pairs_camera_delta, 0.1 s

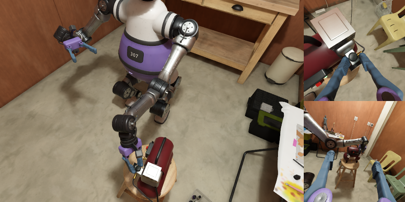R -334 -230 860, 71 62 -34, -69 51 -51, 100. L -67 276 732, 18 91 37, -68 39 -62, 27. Camera 1415, 5 -62 -78

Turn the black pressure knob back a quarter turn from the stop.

L: position x=-1 y=+1 z=-1 rotation rx=+0.5 ry=-5.9 rz=-7.4
